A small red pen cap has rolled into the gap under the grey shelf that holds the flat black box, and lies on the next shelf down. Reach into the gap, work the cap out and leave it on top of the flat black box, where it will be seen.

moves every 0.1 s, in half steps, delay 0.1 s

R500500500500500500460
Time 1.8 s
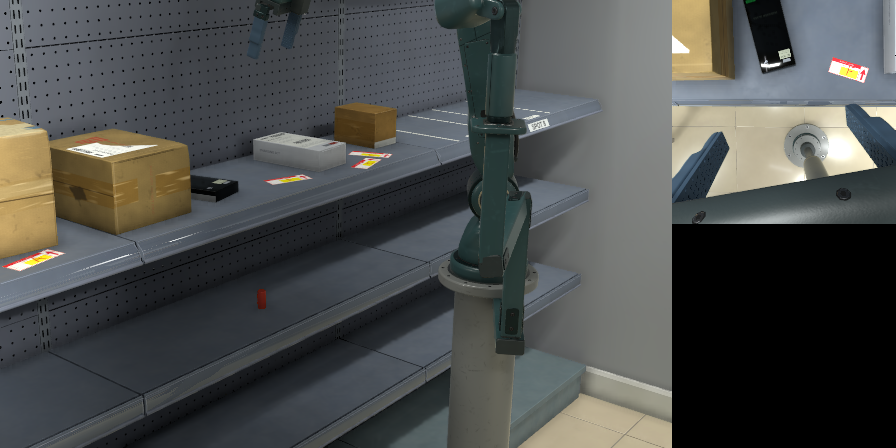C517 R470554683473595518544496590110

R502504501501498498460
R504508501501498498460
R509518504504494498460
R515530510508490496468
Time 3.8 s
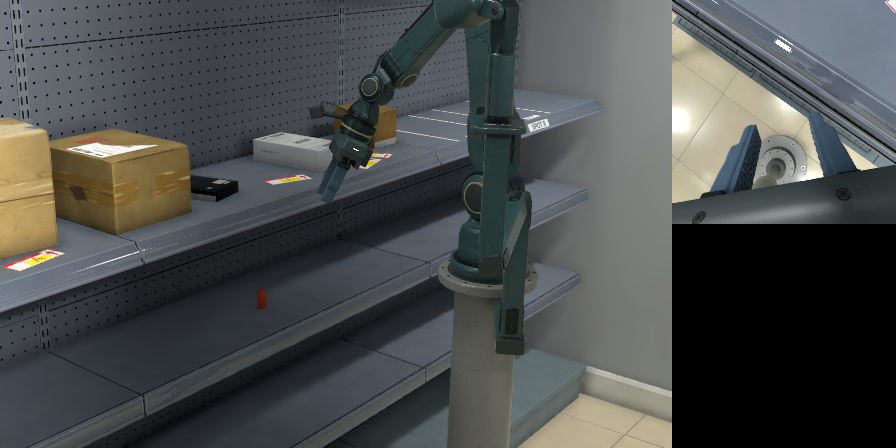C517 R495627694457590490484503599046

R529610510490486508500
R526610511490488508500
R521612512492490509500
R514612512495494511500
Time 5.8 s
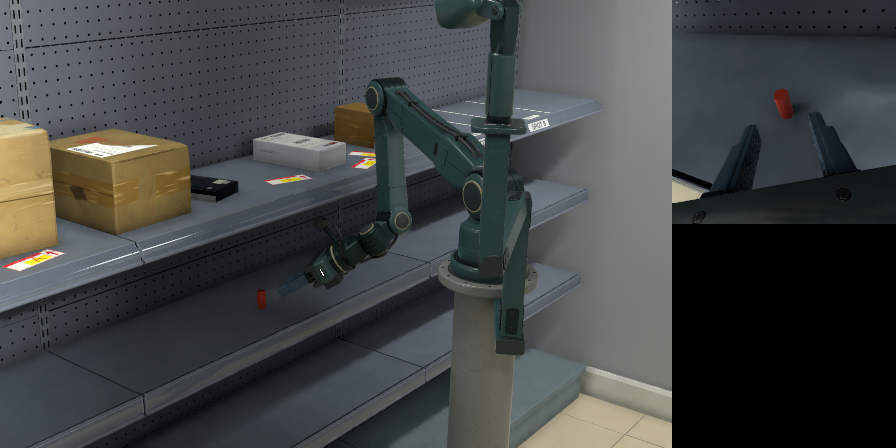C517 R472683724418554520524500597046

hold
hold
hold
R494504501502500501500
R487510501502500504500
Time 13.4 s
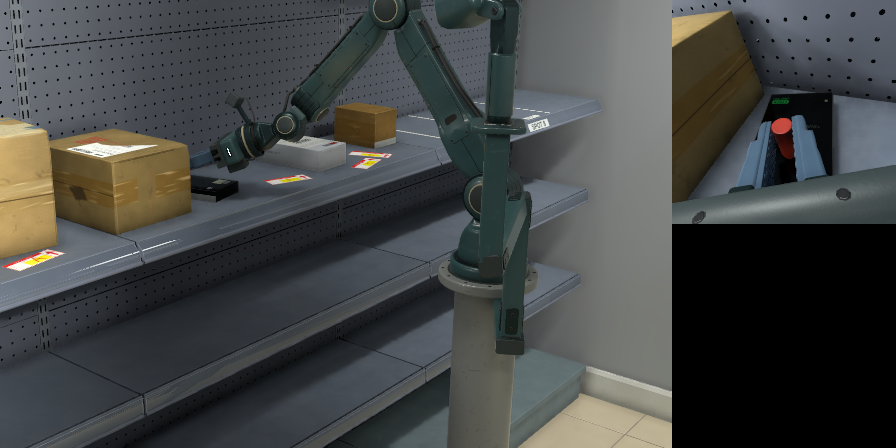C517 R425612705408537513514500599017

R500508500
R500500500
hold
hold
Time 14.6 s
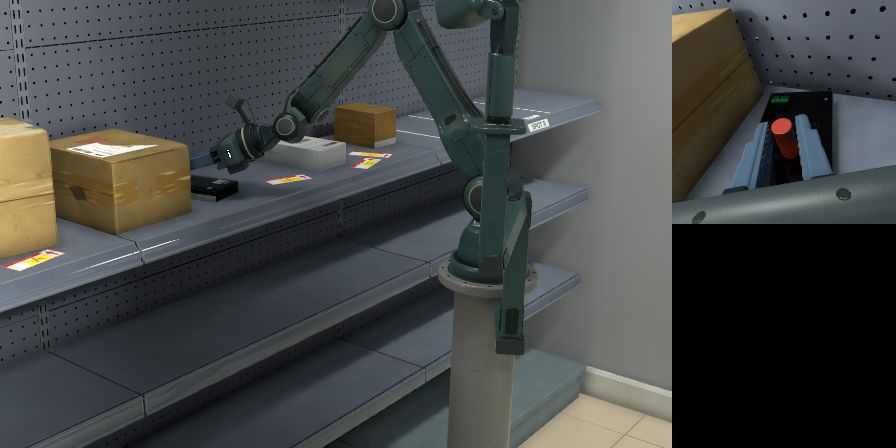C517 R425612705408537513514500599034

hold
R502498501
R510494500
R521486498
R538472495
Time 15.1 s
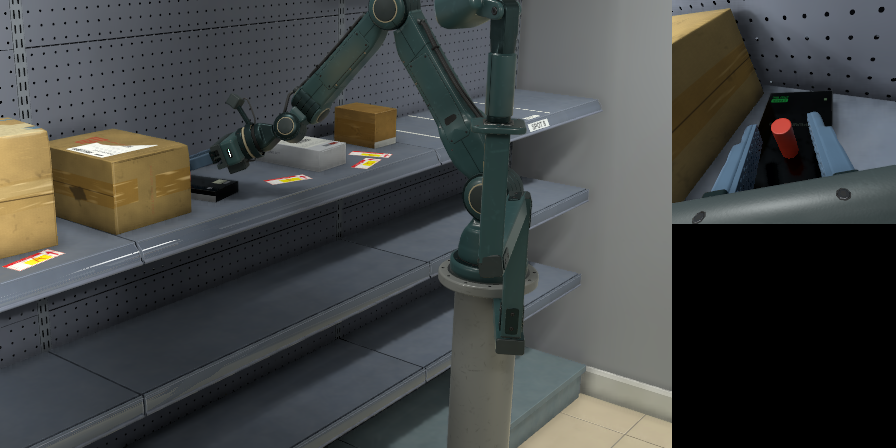C517 R426612705408537513514500599044

R552458492499500497500
R566450489500500493500
R570448490500500490500
R563454493498500489500
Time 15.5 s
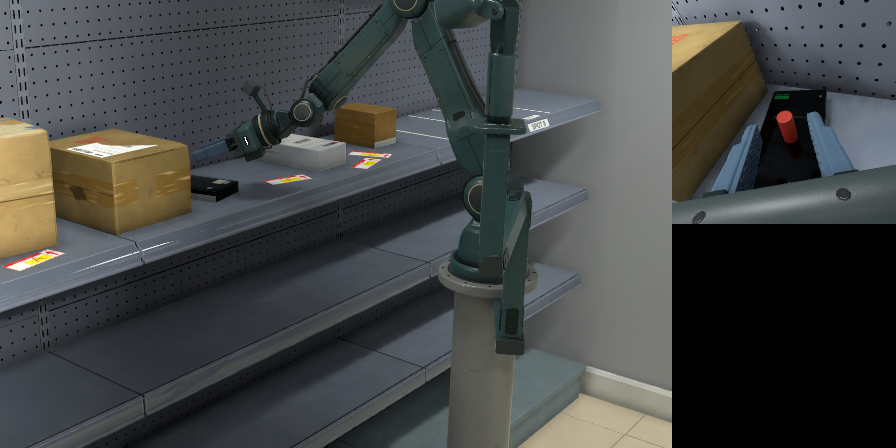C517 R435605703409538513514500599044

R551464494498500489500
R535476495498500492500
R519486496
R508494498499500497500
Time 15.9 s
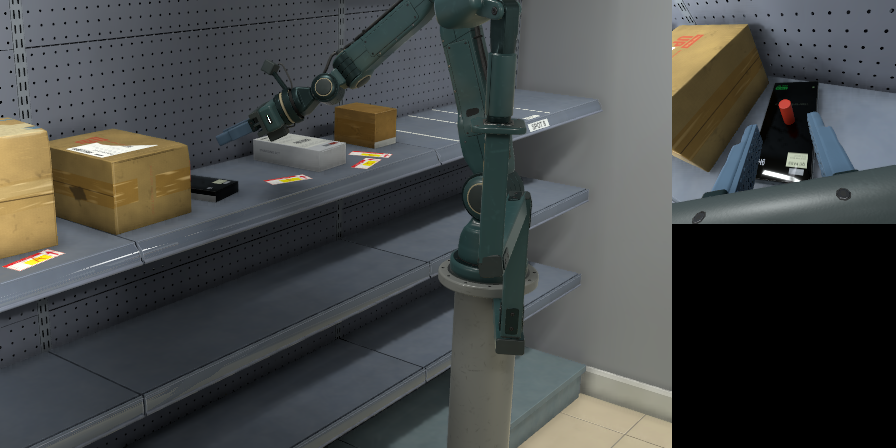C517 R446597702411545512514500599044

hold
hold
hold
hold
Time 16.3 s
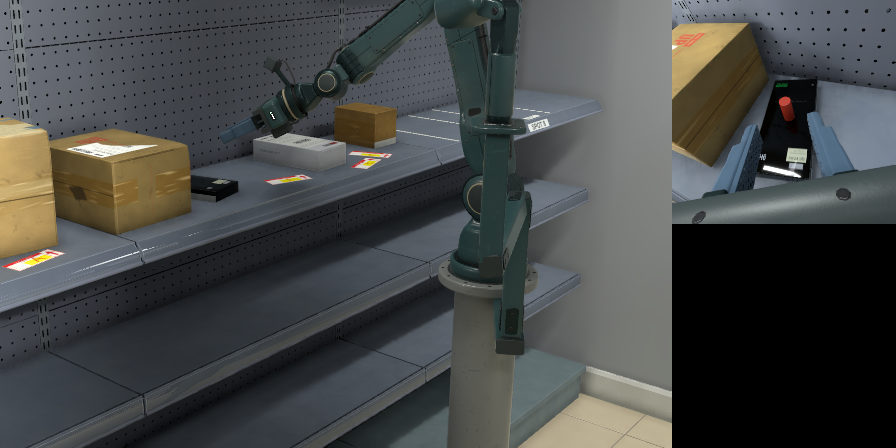C517 R447596702412546512514500599044

hold
hold
hold
hold
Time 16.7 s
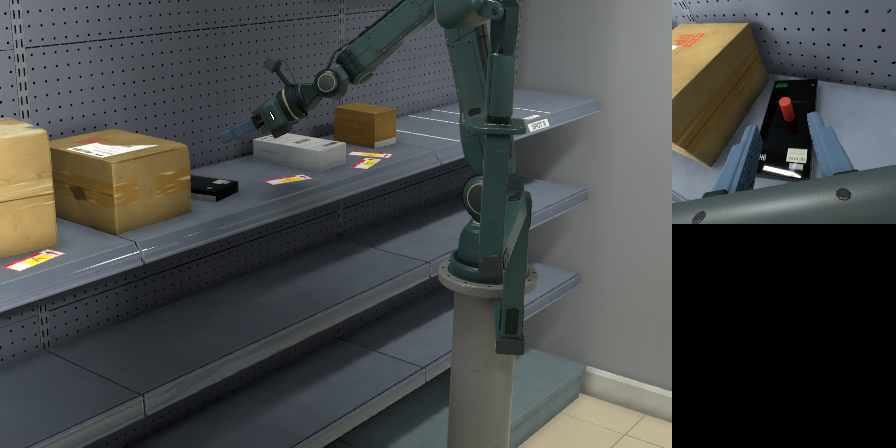C517 R447596702412546512514500599044

hold
hold
hold
hold
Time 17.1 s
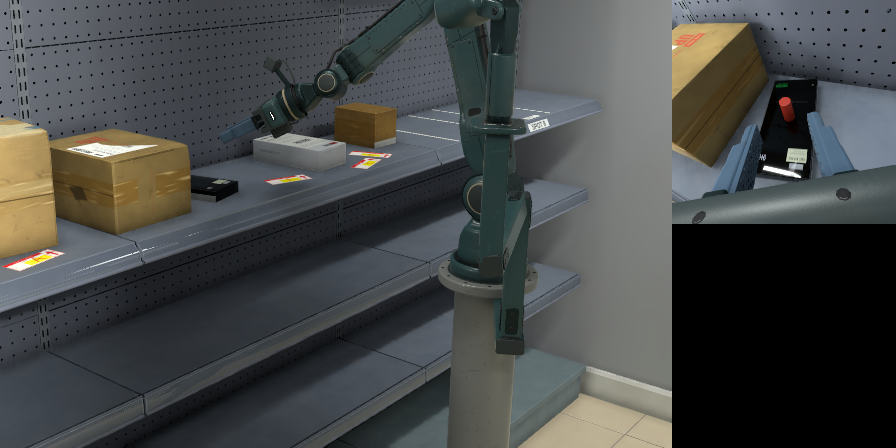C517 R447596702412546512514500599044

done
